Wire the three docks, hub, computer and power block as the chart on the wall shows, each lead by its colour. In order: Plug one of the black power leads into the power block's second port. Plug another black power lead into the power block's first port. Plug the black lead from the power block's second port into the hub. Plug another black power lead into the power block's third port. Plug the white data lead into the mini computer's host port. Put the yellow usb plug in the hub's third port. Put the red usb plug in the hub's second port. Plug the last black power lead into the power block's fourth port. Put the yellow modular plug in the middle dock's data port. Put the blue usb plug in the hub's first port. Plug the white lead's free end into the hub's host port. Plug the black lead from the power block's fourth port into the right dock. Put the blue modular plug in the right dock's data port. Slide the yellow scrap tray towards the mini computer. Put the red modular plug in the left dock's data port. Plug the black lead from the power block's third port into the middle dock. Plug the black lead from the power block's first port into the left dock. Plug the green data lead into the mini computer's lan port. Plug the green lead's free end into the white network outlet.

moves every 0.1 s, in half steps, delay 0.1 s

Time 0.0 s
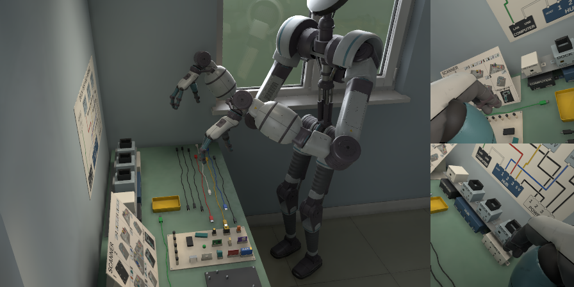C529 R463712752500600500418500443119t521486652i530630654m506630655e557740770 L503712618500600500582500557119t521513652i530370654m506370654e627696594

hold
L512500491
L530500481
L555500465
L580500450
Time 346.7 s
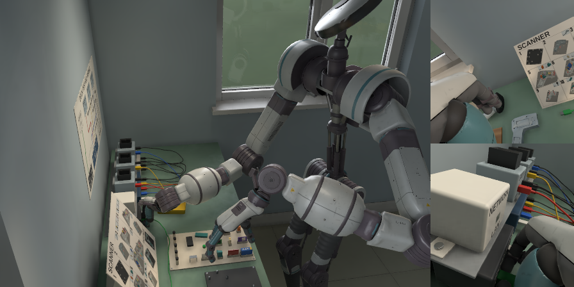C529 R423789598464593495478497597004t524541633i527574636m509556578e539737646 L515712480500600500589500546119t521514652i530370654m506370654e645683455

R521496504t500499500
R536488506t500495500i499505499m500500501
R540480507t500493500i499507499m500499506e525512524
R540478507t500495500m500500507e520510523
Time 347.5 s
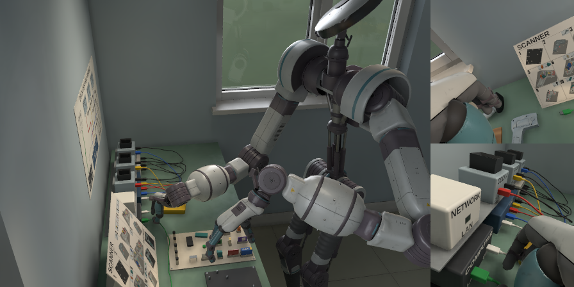C529 R434783600464593495478497597013t524535633i526581635m509555588e546740652 L515712480500600501589500546119t521514652i530370654m506370654e645683455

hold
R500500500
hold
R502498500t500498500i500502500
R515484493500496500500
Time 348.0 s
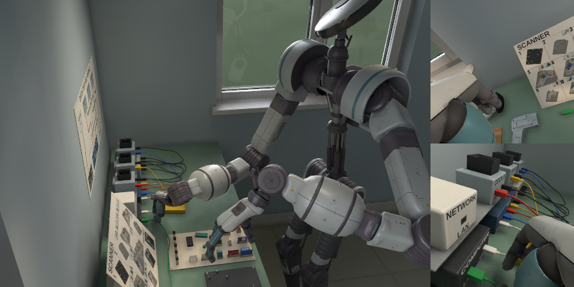C529 R436782600465593495478497597012t524536633i526581635m509554592e547741652 L515712480500600501589500546119t521514652i530370654m506370654e645683455

R530466484500492500500
R549446471498484500500
R565436457498480500500e524510520
R572442438498474500500e523510514
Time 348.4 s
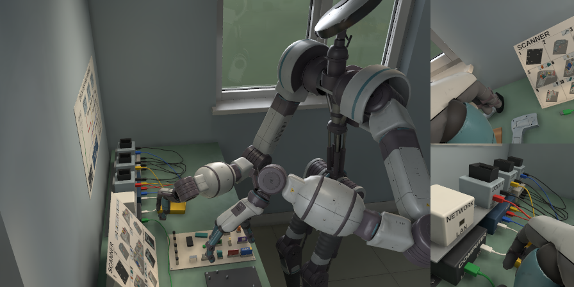C529 R443775596465593491470497595014t524534633i526583635m509554592e550742654 L515712480500600501589500546119t521513652i530370654m506370654e645683455

R568454418498470500500e518508501
R563472401498466500500e516506487
R557484392496464501500e512502479
R555492388496464499500e510502476
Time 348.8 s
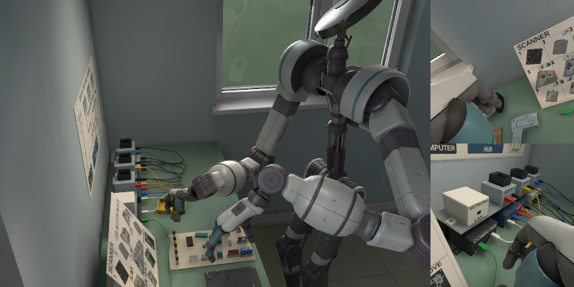C529 R457766579467593483451498587014t524534633i526583635m509554592e554744655 L515712480500600500589500546119t521514652i530370654m506370654e645683455

R553494389496464499500e505500473
R546500386496464499500e500498467
R536504384494464499500e495496464
R525512380494466499500e490492457
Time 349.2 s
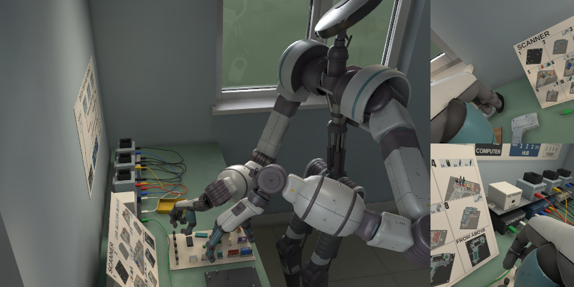C529 R467765555472592474431500572014t524534633i526583635m509554592e555744649 L515712480500600500589500546119t521514652i530370654m506370654e645683455

R516520379496466499500e483490454
R508524379496466499500e479486451
R504528379494466499500e478484449
R500536380494468499500e478482445
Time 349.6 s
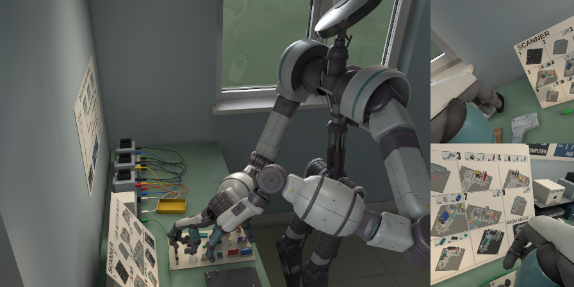C529 R471769530480592467416501554014t524534633i526583635m509554592e552741639 L515712480500600500589500546119t521514652i530370654m506370654e645683455

R499542384494472499500e481480440
R497552405496480499500e486482444
R493554428e489482451
R493550452e482482469
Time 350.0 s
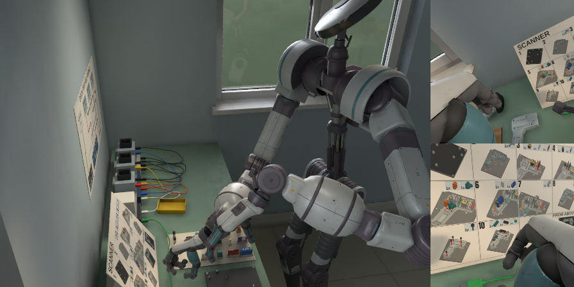C529 R471778508487592462408503539014t524534633i526583635m509554592e548737627 L515712480500600500589500546119t521514652i530370654m506370654e645683455

R492536469e470482483
R494522487e477488496
hold
hold
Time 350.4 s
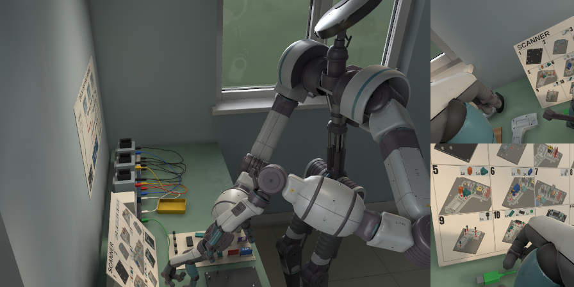C529 R470785503487591461408503538014t524534633i526583635m509554592e544734621 L515712480500600500589500546119t521513652i530370654m506370654e645683455

hold
R500500500500498500500
hold
R498502498
